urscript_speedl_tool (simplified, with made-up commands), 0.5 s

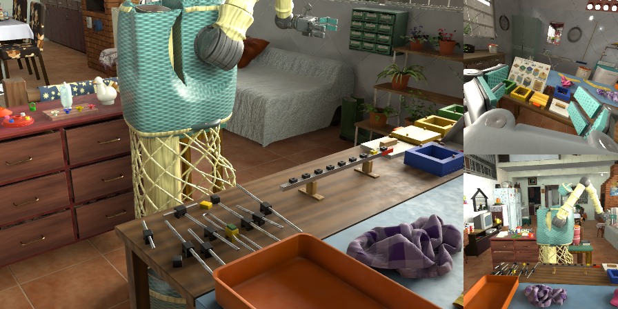R 425 300 2223, 82 10 -57, -58 13 -81, 112. Base. Camera 706, 0 37 93, 100 0 0

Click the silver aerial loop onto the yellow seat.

speedl(in_tool([0.000, 0.001, 0.002, 0.00, 0.00, 0.00]), a=5)
rq_move(0)
set_base([0.000, 0.000, -0.546])
